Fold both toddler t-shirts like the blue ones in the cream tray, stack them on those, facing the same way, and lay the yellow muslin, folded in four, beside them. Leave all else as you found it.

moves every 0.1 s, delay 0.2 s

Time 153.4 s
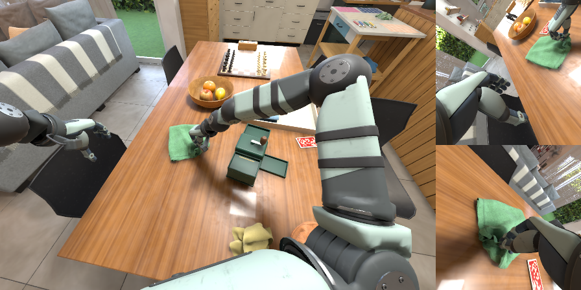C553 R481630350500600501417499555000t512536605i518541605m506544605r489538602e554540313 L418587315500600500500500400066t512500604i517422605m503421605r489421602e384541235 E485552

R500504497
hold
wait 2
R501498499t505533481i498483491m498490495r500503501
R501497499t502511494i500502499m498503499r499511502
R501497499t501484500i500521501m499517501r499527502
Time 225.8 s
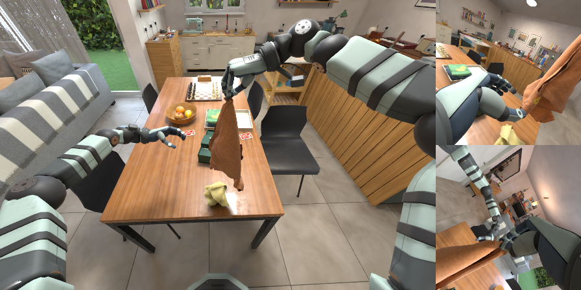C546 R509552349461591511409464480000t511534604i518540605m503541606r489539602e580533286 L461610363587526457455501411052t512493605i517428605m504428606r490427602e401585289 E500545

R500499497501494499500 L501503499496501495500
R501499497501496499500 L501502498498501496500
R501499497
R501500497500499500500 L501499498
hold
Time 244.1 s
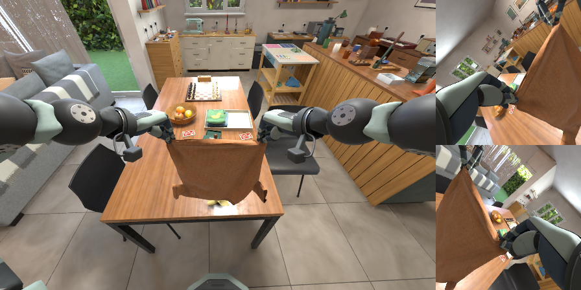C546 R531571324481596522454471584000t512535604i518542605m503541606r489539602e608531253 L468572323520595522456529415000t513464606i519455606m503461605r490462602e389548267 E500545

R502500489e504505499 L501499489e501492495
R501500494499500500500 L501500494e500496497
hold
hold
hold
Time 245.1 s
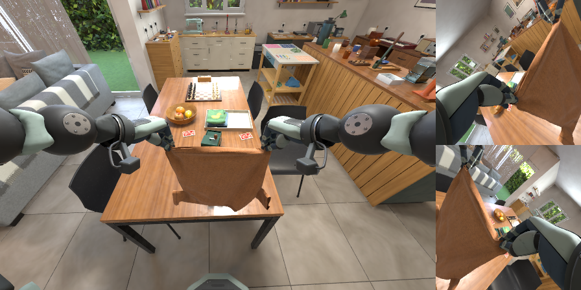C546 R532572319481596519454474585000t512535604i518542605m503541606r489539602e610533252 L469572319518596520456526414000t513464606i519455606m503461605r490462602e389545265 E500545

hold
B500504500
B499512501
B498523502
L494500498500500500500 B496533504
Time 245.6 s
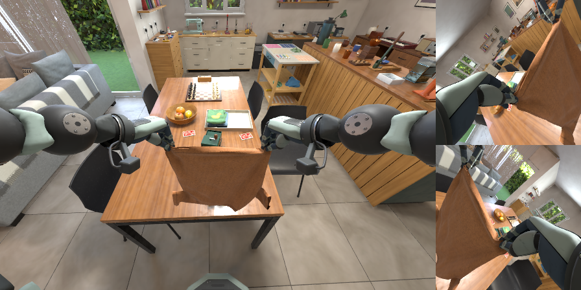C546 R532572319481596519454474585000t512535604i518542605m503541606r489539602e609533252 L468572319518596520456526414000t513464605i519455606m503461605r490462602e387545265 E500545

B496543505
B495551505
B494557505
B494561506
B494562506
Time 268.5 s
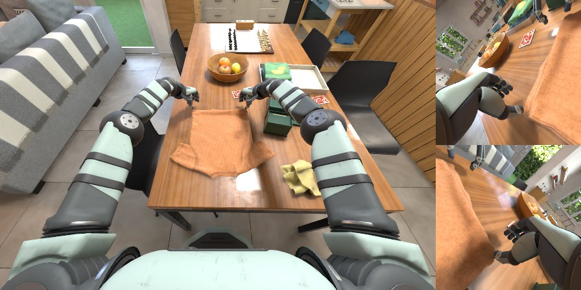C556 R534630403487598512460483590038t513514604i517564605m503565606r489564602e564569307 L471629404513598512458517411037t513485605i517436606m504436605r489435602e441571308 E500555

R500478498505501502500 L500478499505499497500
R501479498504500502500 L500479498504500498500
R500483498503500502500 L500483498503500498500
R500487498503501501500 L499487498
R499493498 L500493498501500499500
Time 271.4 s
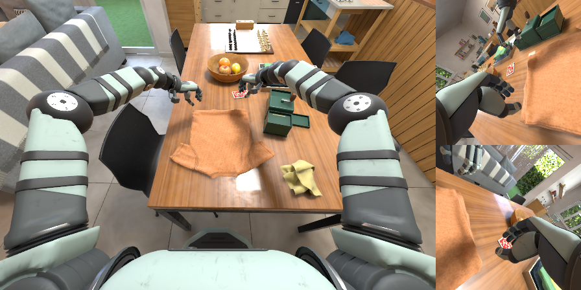C556 R531613398487598512447482583024t513521604i517557605m503557605r489558602e570557305 L476614385517598508422518440024t513479604i518442606m504443605r490442602e425553302 E500555

R496492492498495498500 L506494478499515503500
R496492492498495498500 L506494478499515503500
R496493492498495498500 L506495478499515502500
R497493493499496498500 L506495478500515502500
R497493493499496498500 L506495478500515503500
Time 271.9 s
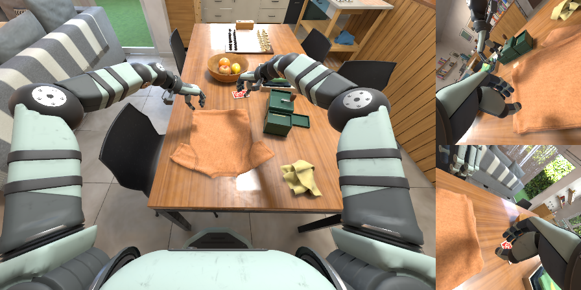C556 R529609395489599507438488577024t513521604i517557605m503558605r489558602e567554304 L480611372513599501407513466024t513479604i518442606m504443605r490442602e425548300 E500555

R496493492499495498500 L506494478500515503500
R496493492499495498500 L507494478500515503500
R496493493498495498500 L506495478500514502500
R496493493498495498500 L506495478500514502500
R496493493499495497500 L506495478501515502500
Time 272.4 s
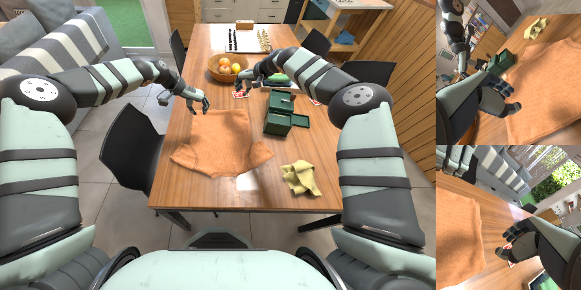C556 R527606392492600505432491573024t513521604i517557605m503558605r489558602e565551304 L483609362508600499401508491024t513479604i518442606m504443605r490442602e426543298 E500555

R497493492499495497500 L506494478501515503500
R497493492499495498500 L506494477501515503500
R497493493499496498500 L506494478501515502500
R496493493499496498500 L506495479501514502500
R496494493499496498500 L505496481501513502500
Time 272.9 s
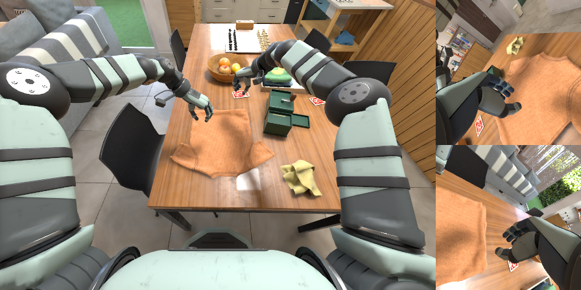C556 R525602389496600502425496566024t513521604i517557605m503558605r489558602e563548303 L486607351503600499402504518024t513479604i518442606m504443605r490442602e429537296 E500555

R497495494499496498500 L505496483501511502500e505497499
R498496495499497498500 L504497487500508501500
R499497496 L502498492500505501500
R499498497500499500500
L500499498500501500500
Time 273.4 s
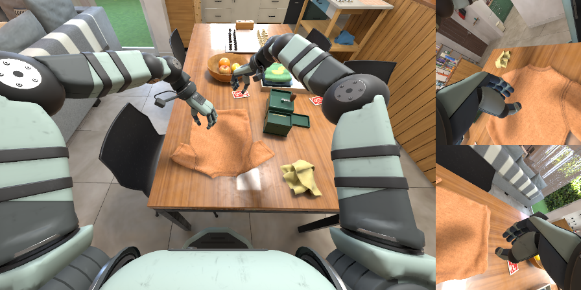C556 R523599387500600500421500561024t513521604i517557605m503558605r489558602e560547303 L488605343500600500407500538024t513479604i518442606m504443605r490442602e431534295 E500555

hold
hold
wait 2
R501500499 L501499500
hold
R500500498
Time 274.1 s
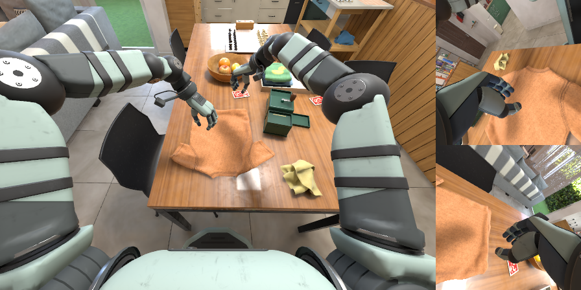C556 R523599387500600500421500561024t513521604i517557605m503558605r489558602e560547303 L488605343500600500408500539024t513479604i518442606m504443605r490442602e431534295 E500555

hold
hold
B500500501
B502498509
B505494525
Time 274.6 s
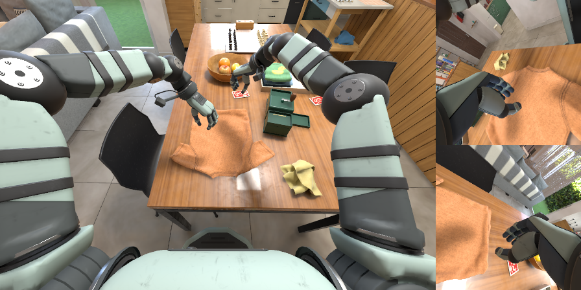C556 R523599387500600500421500561024t513521604i517557605m503558605r489558602e560547303 L488605343500600500408500539024t513479604i518442606m504443605r490442602e431534295 E500555

B508489543
B511486556
L500500499 B513485563
B514485565
B513486562
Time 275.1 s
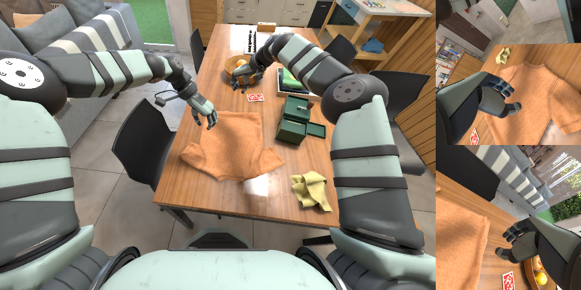C556 R523599387500600500421500561024t513521604i517557605m503558605r489558602e560547303 L488605343500600500408500539024t513479604i518442606m504443605r490442602e431534295 E500555

B510488552
B507491537
B504495520
hold
hold
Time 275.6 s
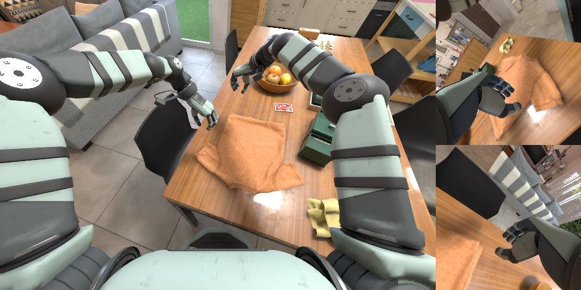C556 R523599386500600500421500561024t513521604i517557605m503558605r489558602e560547303 L488605342500600500408500539024t513479604i518442606m504443605r490442602e431534295 E500555

hold
hold
hold
L500500499
R500505498e497509501 L500505499e501508502
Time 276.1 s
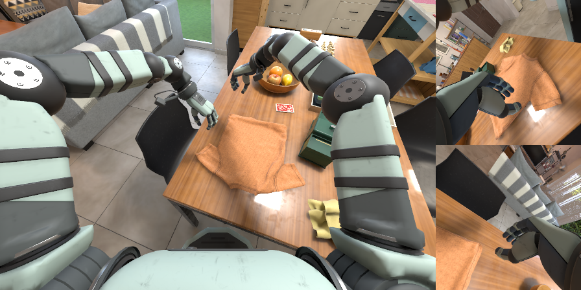C556 R523599387500600500421500561024t513521604i517557605m503558605r489558602e560547303 L488605343500600500408500539024t513479604i518442606m504443605r490442602e431534295 E500555

R500513498e497517501 L500513498e501517502
R500521498e498524501 L500520499e501523502
R500522499e498525502 L500522499e502524502
R500519498e497524501 L500519499e502522501
R501511498e497518501 L500512499e501516501
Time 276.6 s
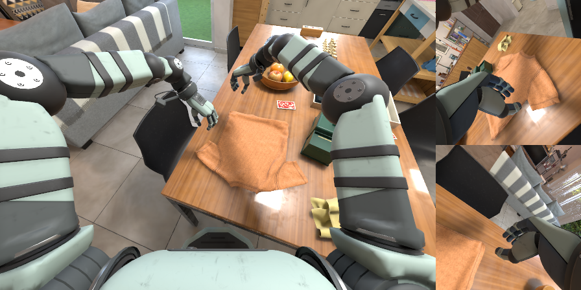C556 R523600387500600500421500561024t513521604i517557605m503558605r489558602e560547303 L488605343500600500408500539024t513479604i518442606m504443605r490442602e431535295 E500555

R500503498
hold
hold
hold
hold
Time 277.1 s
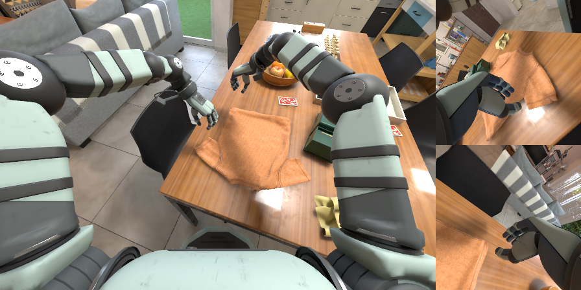C556 R523599387500600500421500561024t513521604i517557605m503558605r489558602e560547303 L488605343500600500408500539024t513479604i518442606m504443605r490442602e431534295 E500555

E495500
E477500
E454500
E442500
E452500
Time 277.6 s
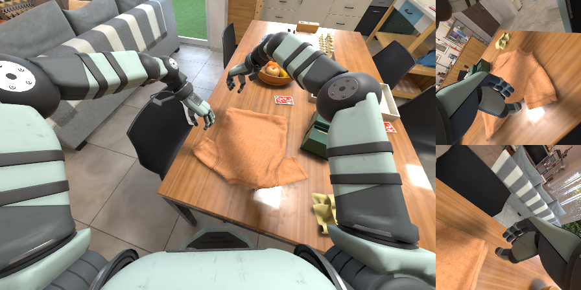C556 R511599388500600500416500555024t513521604i517557605m503558605r489558602e554547308 L480605342500600500405500531024t513479604i518442606m504443605r490442602e426534290 E496555

hold
hold
hold
hold
hold
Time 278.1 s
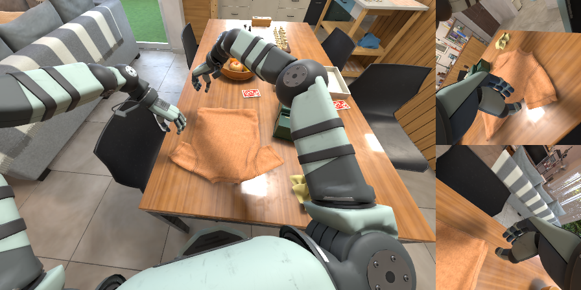C556 R485599388500600500408500540024t513521604i517557605m503558605r489558602e541547315 L461605337500600500401500515024t513479604i518442606m504443605r490442602e418534276 E486555

hold
R500504498500499500500 L500503498500502500500
R498510498501497500500 L500508498500504500500
R496517499501495500500 L499513498500505500500
R494520499502494499500 L498516497500506500500
R494522498502494499500 L498516497500507500500
R494521498502494500500 L499516497500507500500
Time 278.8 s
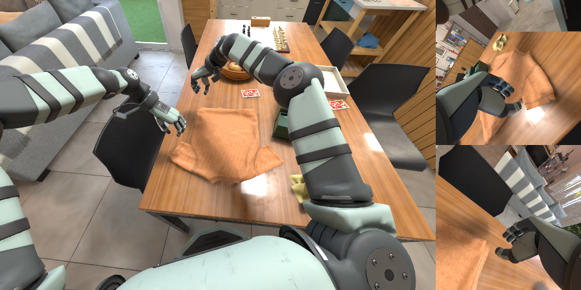C556 R483606388500600501406500534024t513521604i517557605m503558605r489558602e539551316 L461610336500600500402500522024t513479604i518442606m504443605r490442602e418537278 E486555

R494521499501494500500 L499517497500507500500
R494522499501495500500 L499516497500507500500
R494520498502495500500 L499515497500507500500
R496517498502495500500 L499513497500506500500
R497513498501496500500 L500510497501505500500
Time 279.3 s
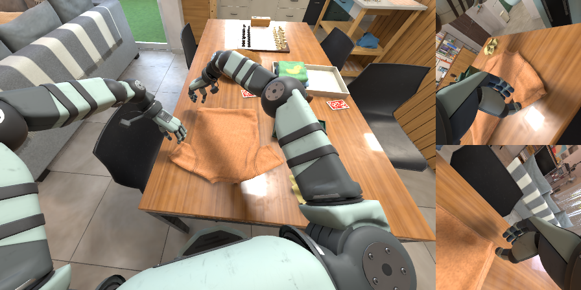C556 R480617388501600503403500525024t513521604i517557605m503558605r489558602e536559318 L460618335500600500406500534024t513479604i518442606m504443605r490442602e421541282 E486555

R498509498501497500500 L500507498501503500500
R499504498 L500504498
L500501499
L500499499
hold
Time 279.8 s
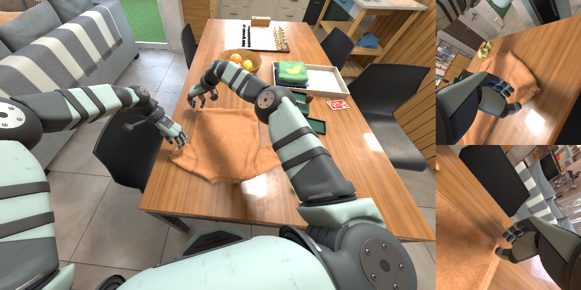C556 R478622388501600505402500520024t513521604i517557605m503558605r489558602e534563318 L460622335500600500408500539024t513479604i518442606m504443605r490442602e422542283 E486555

hold
R501501497 L500501498
R501504496 L500504498
R502507496 L500507498500501500500
R502508496 L501509498
R502509495 L501509497
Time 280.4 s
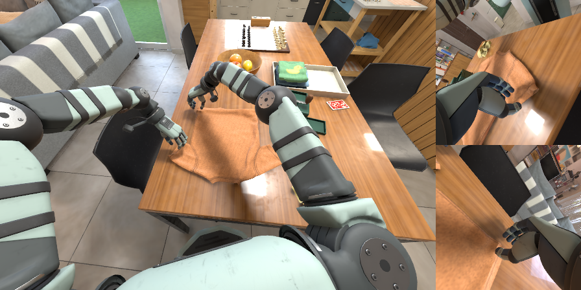C556 R479624388501600505402500520024t513521604i517557605m503558605r489558602e535563318 L460624334500600500408500540024t513479604i518442606m504443605r490442602e422543284 E486555

R501507495 L501507497
R501505496 L500505498
R501503497 L500504498
R501502498
L500500499499500500500
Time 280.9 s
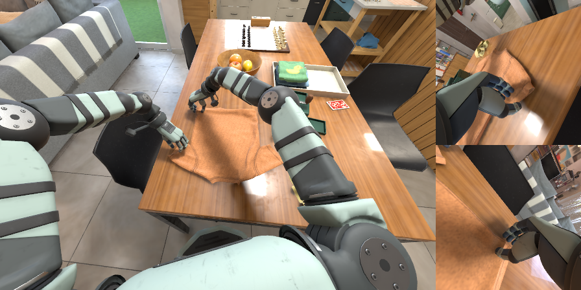C556 R479628386501600505402500520024t513521604i517557605m503558605r489558602e536563319 L460628333500600500408500540024t513479604i518442606m504443605r490442602e422545284 E486555

hold
hold
hold
R500500498 L500501499
R500501498 L500502499
R501502498 L500502499
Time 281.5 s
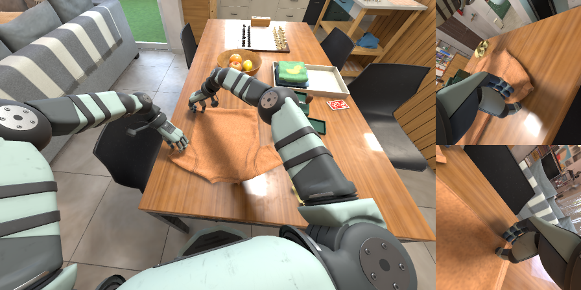C556 R479628386501600505402500520024t513521604i517557605m503558605r489558602e536564319 L460628334500600499408500540024t513479604i518442606m504443605r490442602e422545285 E486555

R501503498 L501502499
R501503498 L501502499
R501502498 L500502499
R501503498 L500502499
Rt500500501 L500502499
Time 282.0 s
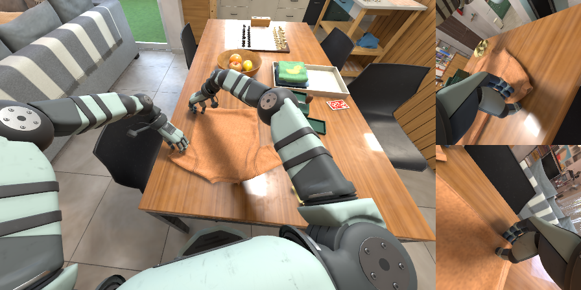C556 R479629387501600506402500520023t512521604i517557605m503558605r489558602e536565319 L460629334500600500408501540023t513479604i518443605m504443605r490442602e422546285 E486555

Lm500499501
Rt500499501
hold
Lm499498501
Rt500502500i500499500m500498500r500498500 Lt500499500i500501500m500501500r500502500
R502503499t500505500i500496500m500495500r500495500 L501502499t500496500i500505500m500504500r500505500
R503503499 L502502498m500505500
R503503498t500505500i500496500m500495500r500495500 L502502498t500496500i500505500r500505500
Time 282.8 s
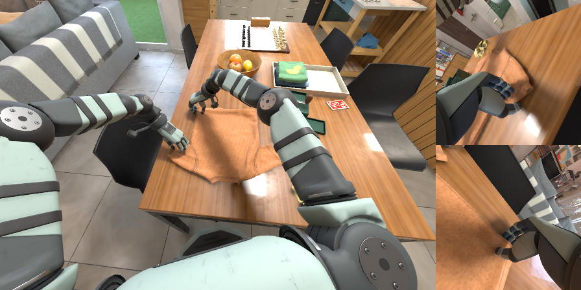C556 R479629387501600506402500520019t513524605i517555605m503555605r489555602e536565320 L461629334501600499409501540019t513477604i517445605m503446605r490445602e422546286 E486555

R503503498t500505500i500496500m500495500r500495500 L501502498t500496500i500505500m500504500r500505500
R503503498t500505500i500496500m500495500r500495500 L501502498i500505500m500504500r500505500
R503503498t500505500i500495500m500495500r500495500 L502502498t500496500i500505500m500504500r500505500
R503503498t500506500i500495500m500495500r500495500 Lt500496500i500506500m500504500r500505500
R503503498t500506500i500495500m500495500r500495500 L501502499t500496500i500506500m500504500r500505500
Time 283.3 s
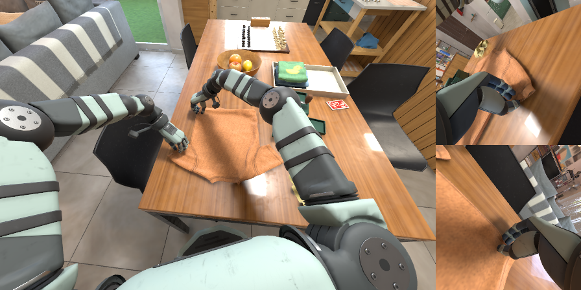C556 R480629387501600506402500520008t512529605i517550605m503549605r489549602e537564320 L462629333501600500408501540008t513472604i517451606m503451605r489451602e422546286 E486555

Rt500506500i500495500m500495500r500495500 L501503499t500496500i500506499m500504500r500505500
Rt500507500i500494500m500494500r500495500 L500503499t500495500i500507498m500504500r500505500
Rt500505499i500493499m500494499r500494500 L499502499t500495500i500506498m500504500r500505500
R501503499t501503499i500492498m500494499 Lt500494500m500504501r500505500
R501503499t501514496i499491497m501494498 Lt500493500m500505501
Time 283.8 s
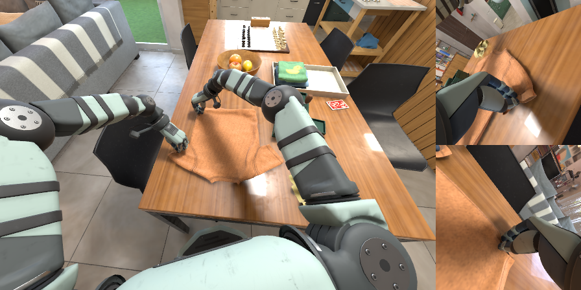C556 R481629386501600506402500520000t512532606i518546607m503543607r489541603e538563320 L462629333500600500408501540000t513469605i518457605m503457605r489458602e423546286 E486555

Rt503529489i498485494m501491496 Lt500496499i500501500m500501500
Rt505542479i497478489m502488493 Lt502481492i499510496m500505497
Rt506544475i496477487m501486491 Lt504466484i497519491m501510495
Rt506540476 Lt506458476i496524487m502513493
Rm503486492
